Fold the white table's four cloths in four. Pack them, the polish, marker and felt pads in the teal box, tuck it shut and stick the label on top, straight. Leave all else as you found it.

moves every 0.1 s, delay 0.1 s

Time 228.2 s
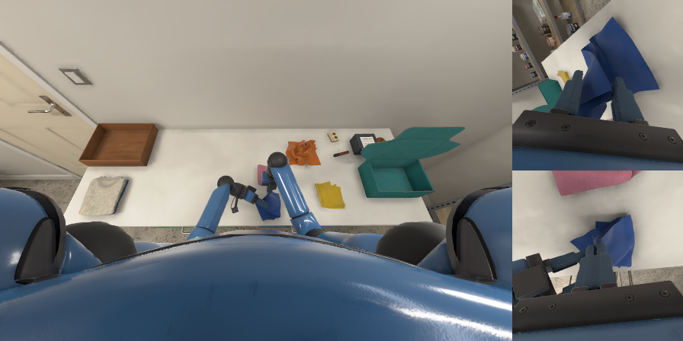C563 R516701324493599486600507499003e548650258 L510711309576561477455574550042e445651249 E500563

L500500499
hold
hold
hold
L500500500500500500490
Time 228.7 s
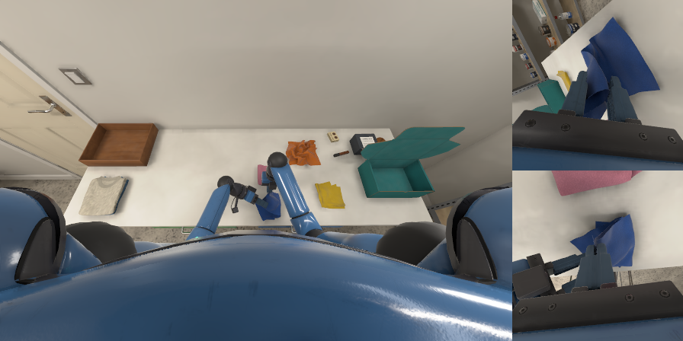C563 R516701324493599486600507499003e548650258 L511711309576561477455574550031e445651249 E500563

hold
hold
hold
L500500500500500500490
hold
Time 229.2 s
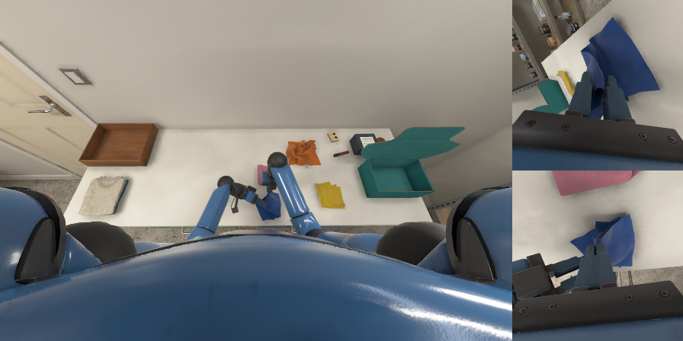C563 R516701324493599486600507499003e548650258 L511711309576561477455574550014e445651249 E500563

L500499500500500500497
hold
hold
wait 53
R499496501500504500500 L498494498501498505500
R499492502500507500500 L496488497502496510500
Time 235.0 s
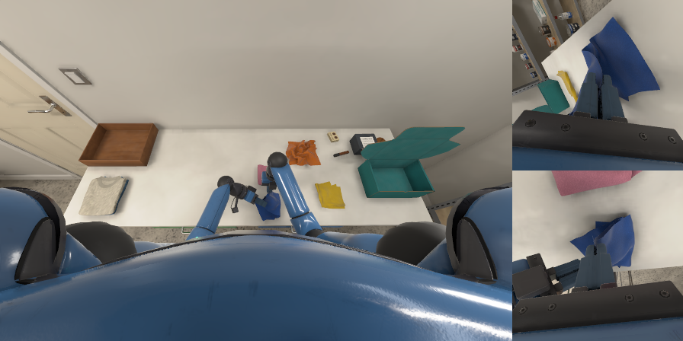C563 R516701324493599486600507499003e548650258 L511711309576561477455574550009e445651249 E500563

R498491502500508500500 L494486497503495512500
R497491501500509500500 L494486497503495512500
R497491502500509500500 L493486498503495512500
R497491502500508500500 L492486499503495512500
R497492502500508500500 L492486500503495512500
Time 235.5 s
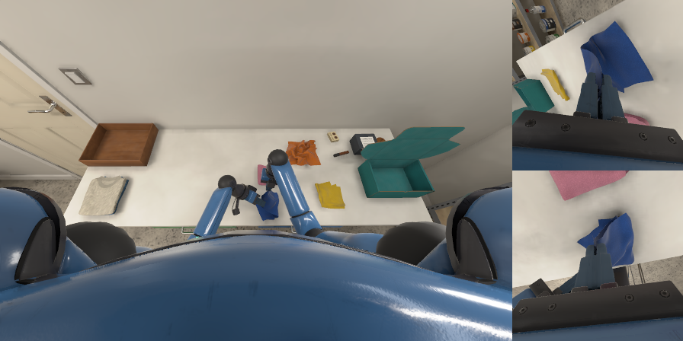C563 R515697325491599487598507484003e548650259 L507704308562577488436559548009e443651241 E500563

R497492503500509500500 L492487501504496512500
R496491503500510502500 L492487501506500512500
R495491503501510503500 L491487501507503512500
R495492503501510504500 L491487502508505511500
R494492503502510504500 L491487504508506511500
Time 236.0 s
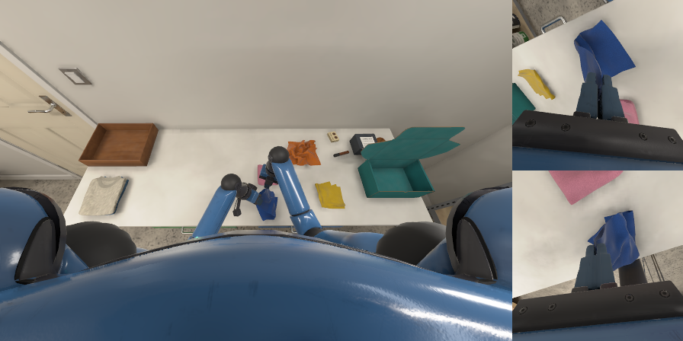C563 R512692327486599490594510467003e548650259 L503696308543590498423538551009e441651238 E500563

R494492504502511504500 L489487505508506512500
R494491504501511504500 L489487505508505512500
R493491504501510504500 L489487505508505511500
R493492504502510503500 L488487506508506511500
R493491504502511503500 L488487506508506512500
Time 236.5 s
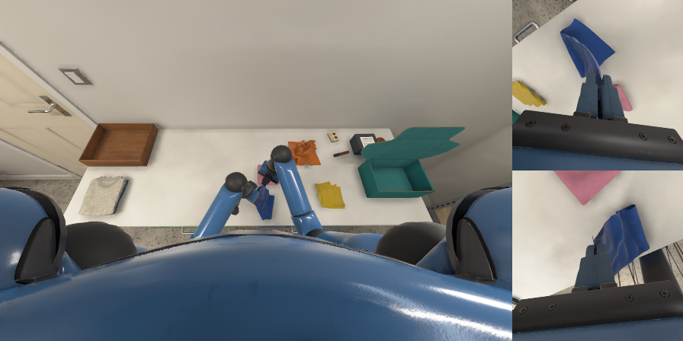C563 R509687329478597496584518449003e548650258 L497689311523597510423512563009e441651240 E500563

R493491504501511504500 L487486506509505512500
R493491503501510504500 L487486507509505512500
R493490503502510504500 L487487507508505512500
R492490503502511504500 L487486508508505511500
R492490503502511503500 L487486508508506511500
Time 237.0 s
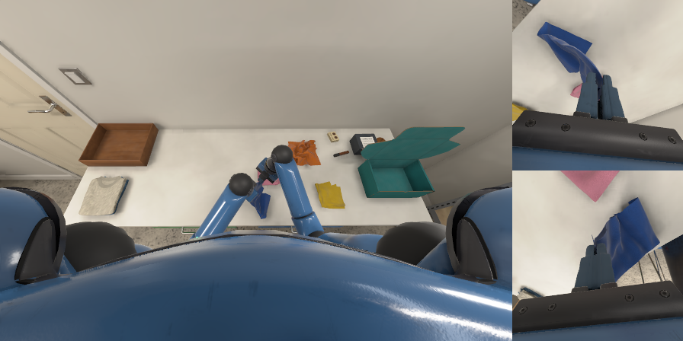C563 R505682331471596504571525434003e548650257 L490682315503597524431485570009e441651241 E500563

R492489503502512502500 L488486507507509507500
R493489502503513502500 L489485507504512503500
R492489502504513501500 L488486508503513502500
R492488502504513501500 L488486509504513502500
R492487503503514501500 L488486509504514501500
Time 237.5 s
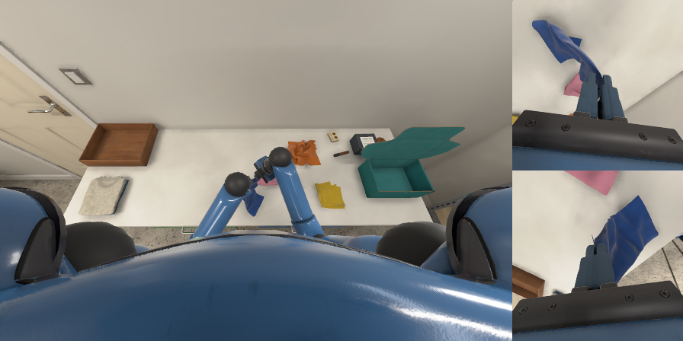C563 R500676332469594516553531421003e549651254 L483674319498594535447469579009e440651240 E500563

R491487503503514501500 L487486510503514501500
R491487502503514501500 L487486511503513501500
R491487502503513502500 L487486512504513501500
R490486502504513502500 L487486512504513502500
R490485502504514501500 L486486512503513502500
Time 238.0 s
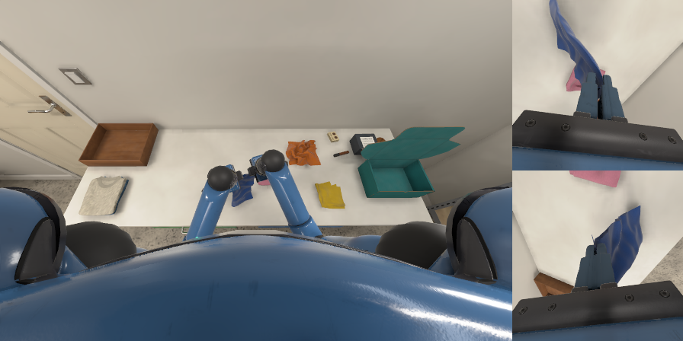C563 R496669333473592530530537412003e548651254 L476666325507591541470463588009e441651238 E500563

R490485502503514501500 L486486513503514502500
R490485502503513501500 L485486514504514501500
R489485502503513501500 L485486515504513501500
R490486501503512501500 L486487513504512502500
R494491501502508501500 L491492508502507501500
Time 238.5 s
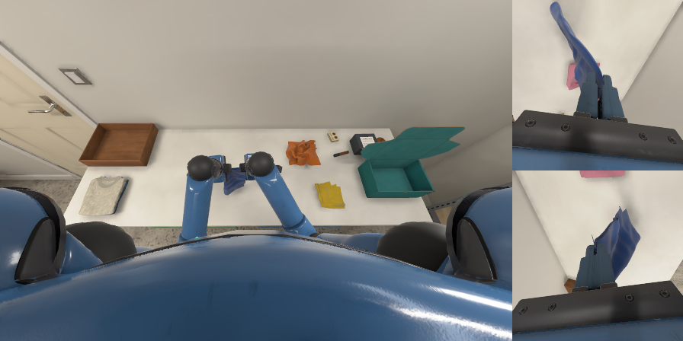C563 R490661334480589542505544410003e544650256 L468659333515588544494456590009e444651243 E500563

hold
hold
L501500499500500501500
R501500499
hold
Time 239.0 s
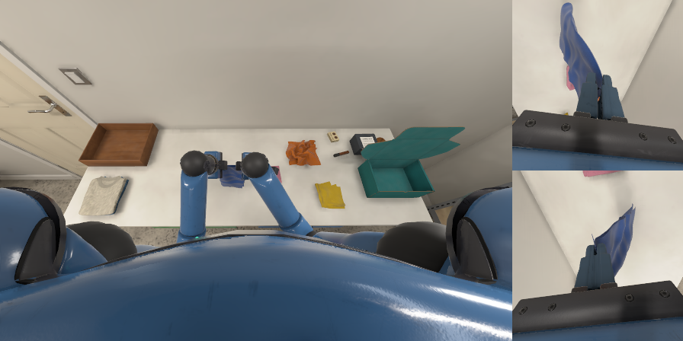C563 R488658335482588545499545411003e542650257 L466657335517588545501455589009e444651245 E500563

hold
L499499500
hold
hold
hold
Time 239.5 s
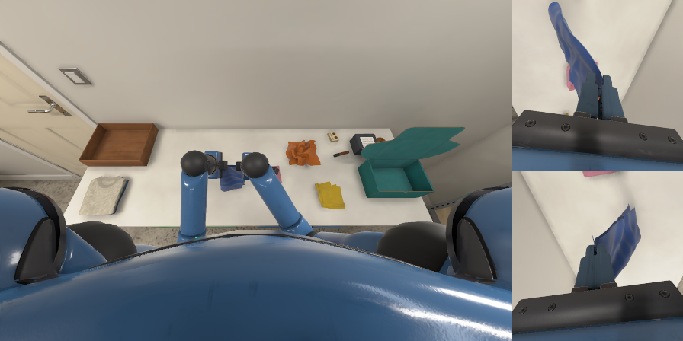C563 R488658335482588545499545411003e543650257 L466657335517588544501455589009e445651245 E500563

hold
hold
hold
hold
hold
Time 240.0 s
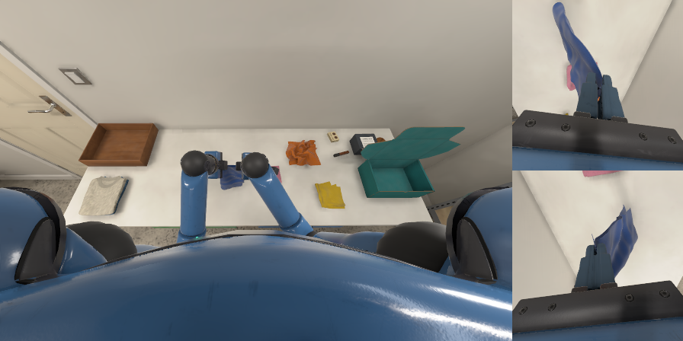C563 R488658335482588545499545411003e543650257 L466657335517588544501455589009e445651245 E500563

hold
hold
hold
hold
hold
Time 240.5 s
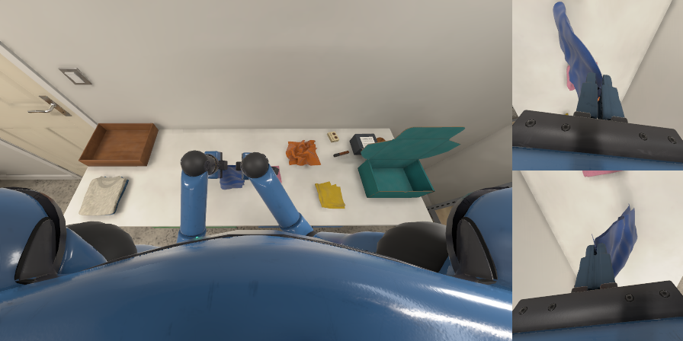C563 R488658335482588545499545411003e543650257 L466657335517588544501455589009e445651245 E500563

hold
hold
hold
R501505501 L500505500
R501511502 L500511501
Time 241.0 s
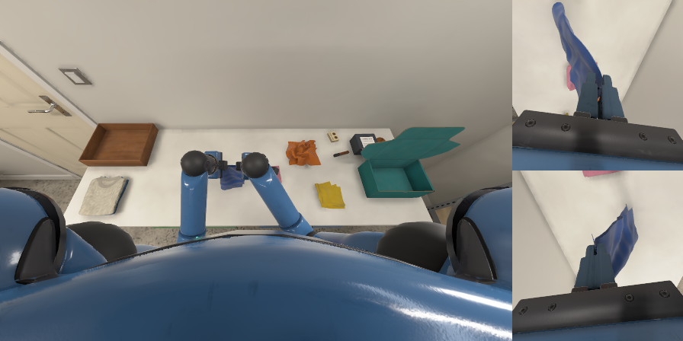C563 R488658335482588545499545411003e543650257 L466657335517588544501455589009e445651245 E500563

R500513503499500500500 L500513502499500500500
R500513503 L499513503
R501513505 L499513505
R501514506499500500500 L500513506499500500500
R500514507 L500513507
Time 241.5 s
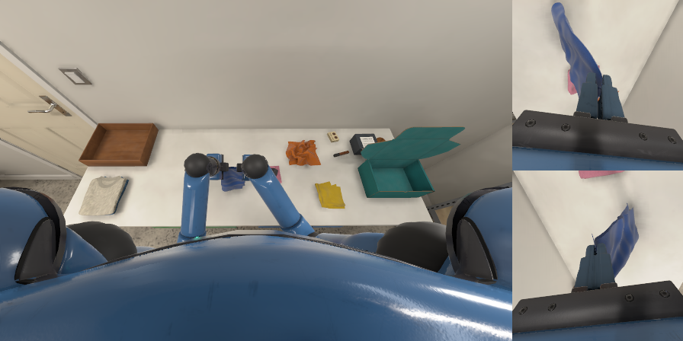C563 R488665336482588544499544410003e544650256 L466664337517588544501456590009e444651243 E500563

R500513509498500500500 L500513509498500500500
R500514511 L499514511
R501514514498501500500 L499514514498500500500
R501515516 L500514516498500500500
R500515518498500499500 L500514517
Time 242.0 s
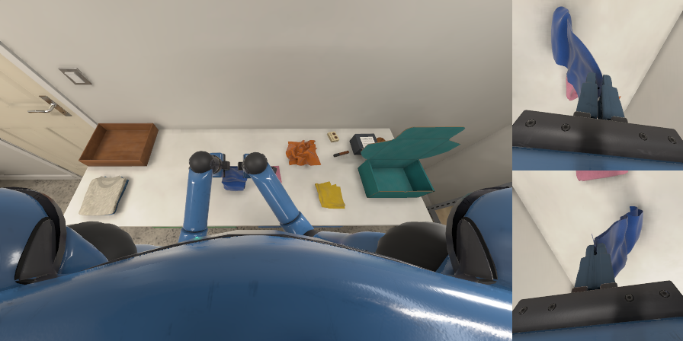C563 R488673342482590541499541409003e543650258 L466672342517590540501459591009e445651246 E500563

R500514518 L499515517498500500500
R500514518499500500500 L499514518
R501514518498500500500 L500513517498500500500
R501514517498500500500 L500513517
R501513516 L500513516499500500500
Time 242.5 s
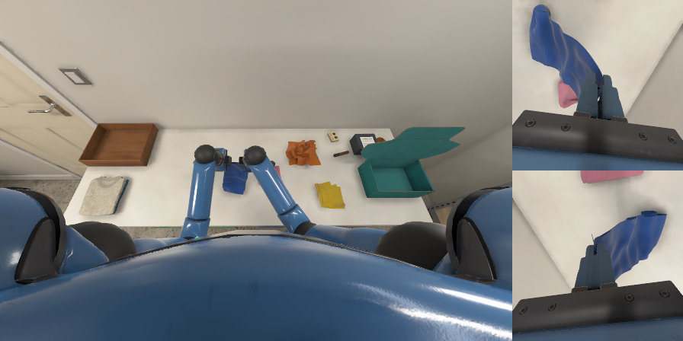C563 R488682352482591537499538407003e540648265 L466680352517591537501462593009e446651255 E500563

R500513515499501500500 L500514515498500500500
R500513514498501500500 L499513514
R500514514498500500500 L499513514498500500500
R500513515498500500500 L500512515
R501513515498500500500 L500512514499500500500
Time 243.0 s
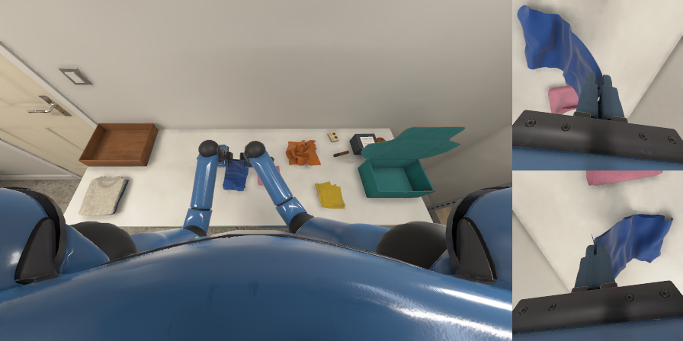C563 R488689360482592535499535406003e538646271 L466688360517592534501465594009e447650263 E500563

R501513515 L500513514498499500500
R500513514499500500500 L500512514
R500512514498500500500 L499512514499500500500
R500511513498500500500 L499511513498500500500
R501507508 L499507508
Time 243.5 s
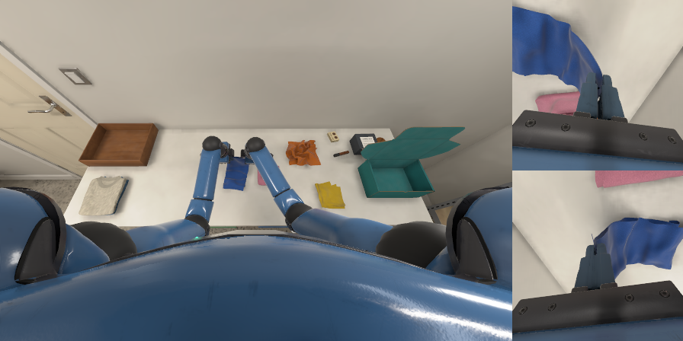C563 R488697368482593531499532405003e535643279 L467695368517593531501468595009e447648271 E500563

hold
hold
L500498499
hold
R500500499
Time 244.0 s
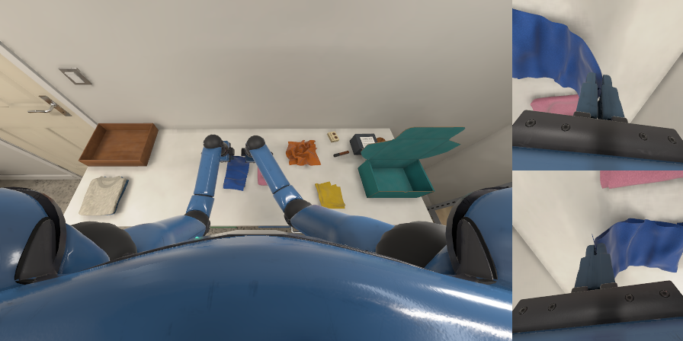C563 R489698371482593531499531405003e535642281 L467697371517594530500469595009e448647274 E500563

R500500500
R498501505501500499500 L498501504502500500500
R497501509503500499500 L496502509503500500500
R496501510504500500500 L495502511504500500500
R496501511504501500500 L496502511504500500500
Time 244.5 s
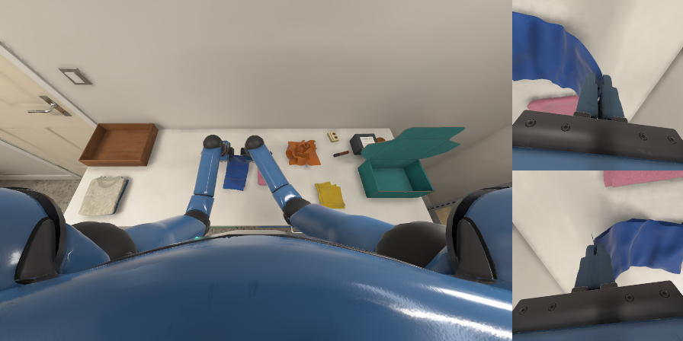C563 R488699372482593532500533406003e534641282 L466697373517593532500467594009e448647274 E500563

R496500511504501500500 L496502511504500500500
R496500512504500500500 L495502511504500501500
R496500512504500500500 L495502511504500501500
R496500512504500500500 L496501512504500500500
R496501512504500500500 L496501513504500500500
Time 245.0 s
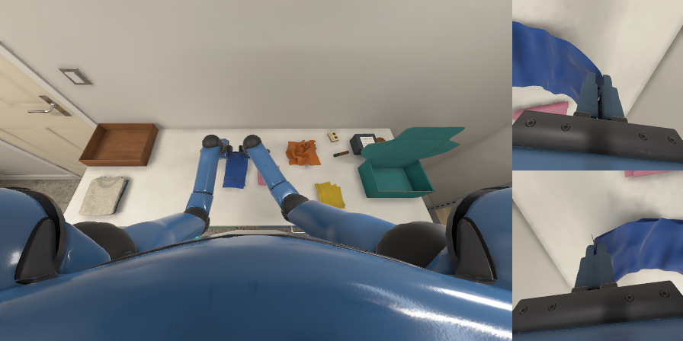C563 R485699379483590539499540408003e532639285 L463699379517590539501460592009e447646276 E500563

R496500513504500500500 L495501513504500500500
R496500513504500500500 L495501513504500500500
R496500512504500500500 L496501512503500500500
R497500508 L497500507502500500500
L499500502
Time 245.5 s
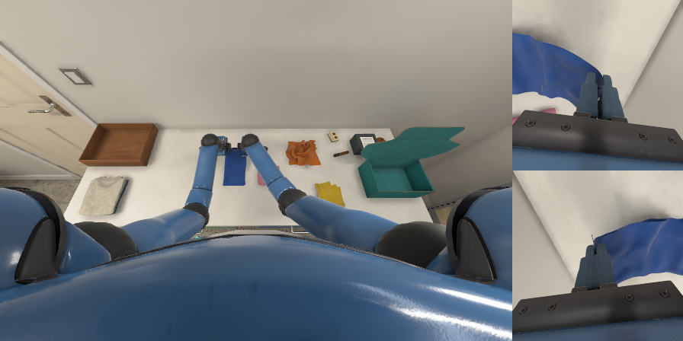C563 R483700386483587546499546411003e530637289 L461700386517588545501454589009e447645280 E500563

hold
R501499499
hold
hold
hold
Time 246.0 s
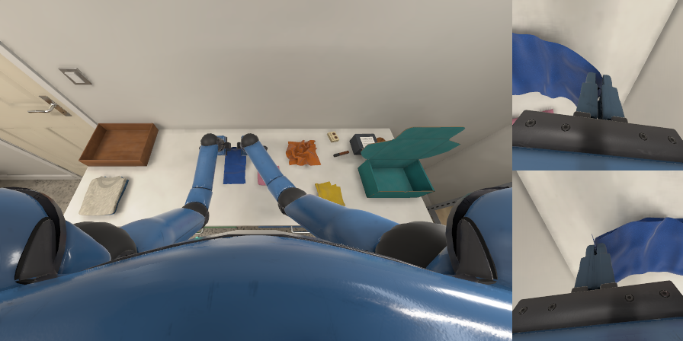C563 R483700387483587546499547412003e530636289 L461700387517587546501453588009e447645280 E500563

R501500500
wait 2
R499500495 L499499495
R498500490501500500500 L498499490501500500500
R498501488502500500500 L497500488
R498500488 L497500488502499500500
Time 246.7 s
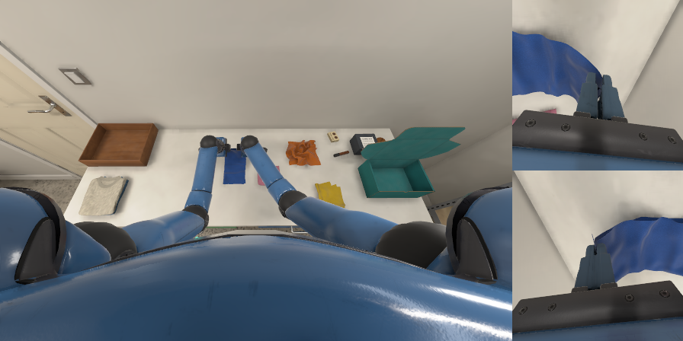C563 R482700384482587547499547412003e530638287 L460700384517587547501453588009e446646277 E500563

R498501489501499500500 L497500488
R498501490501499500500 L498501488
R498502489501500500500 L498501489501500500500
R498502489502500500500 L498502489502499500500
R499503488502499500500 L498502488502499500500
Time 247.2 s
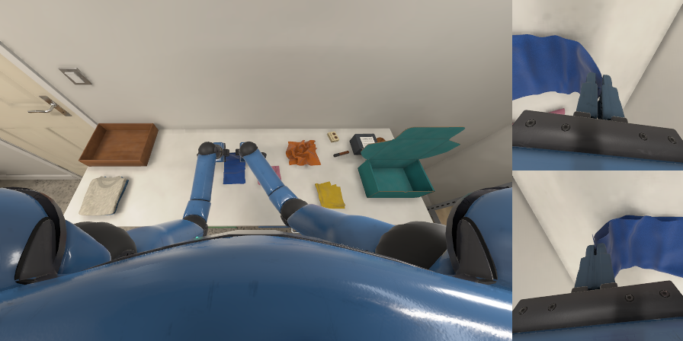C563 R481701378482585549500550413003e532641281 L459700378517586549500450587009e446648270 E500563

R499502489503499500500 L498501488503499500500
R499503489503499500500 L498502488503499500500
R499504488503499500500 L499503488503499500500
R499504488503499500500 L499504488503499500500
R500504489503500500500 L499505487503499500500
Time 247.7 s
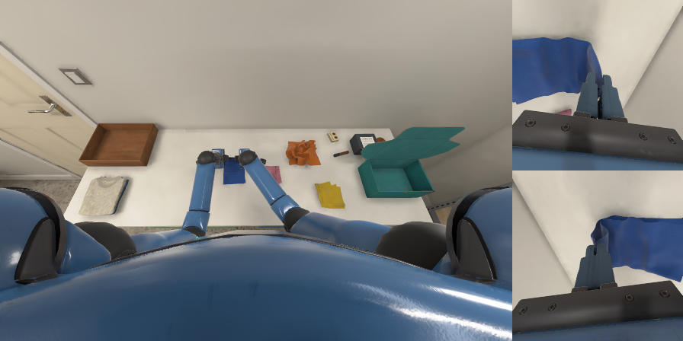C563 R480703372481583553502554416003e534644274 L458702371516583554498446584009e445650261 E500563

R500505490504500500500 L499505488503499500500
R499506489504499500500 L498505488503499500500
R499505489503499500500 L498505488503499500500
R499505490503499500500 L499505489504499501500
R500506490503499500500 L499506490503499501500
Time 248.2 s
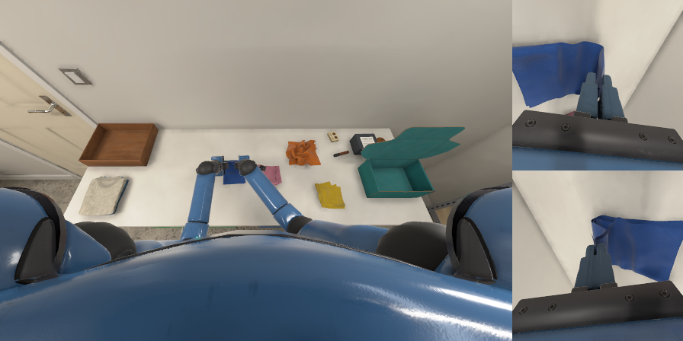C563 R480705366480579558503559419003e537647268 L458705365515580559496441581009e445651252 E500563

R500507490503499500500 L499507490503499500500
R499507491503499500500 L499507490503499500500
R499507492503499500500 L499508489503500500500
R500508491503499500500 L499508490503500500500
R500509491 L499509490502499500500
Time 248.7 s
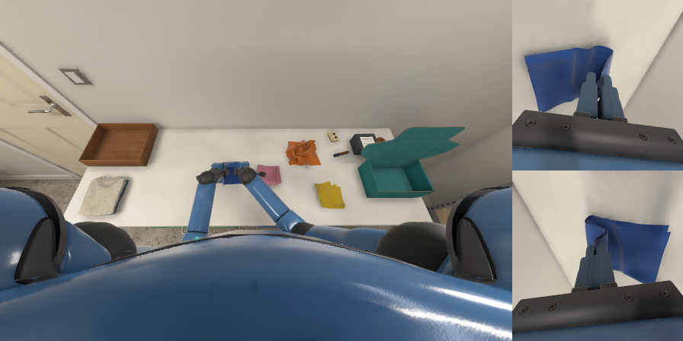C563 R479709361479576561505564423003e539648263 L457709359514576564496436577009e445651244 E500563

R500509491502500500500 L499508491502499500500
R500509492503499500500 L499508491503499500500
R500508492503499501500 L500508491503499501500
R500507492503499501500 L500508491503499501500
R500507491503499500500 L499508491503499500500
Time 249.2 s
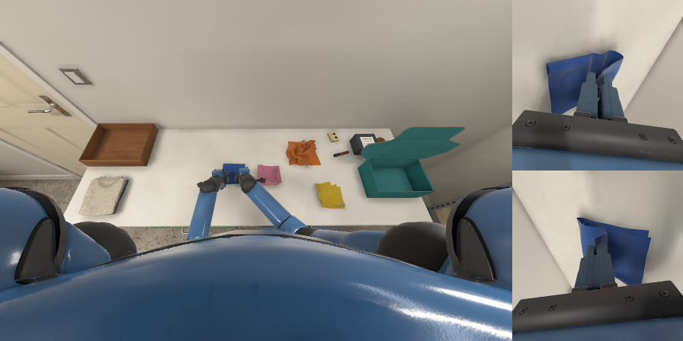C563 R479714356477573565505567426003e541649259 L457714354512573567495433574009e444651238 E500563

R500507491503500500500 L499507491502499500500
R500506492502500500500 L500507491502499500500
R500506493502499500500 L500507491502499500500
R500507493502499500500 L500507491502499500500
R501506492502499500500 L500507492502500500500
